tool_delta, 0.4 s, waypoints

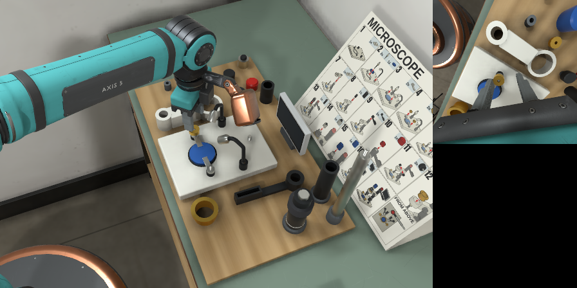R -57 773 617, 0 100 0, 39 0 92, 46. Camera 864, -1 82 57, 100 1 0

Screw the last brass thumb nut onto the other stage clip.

R539627525500500516500
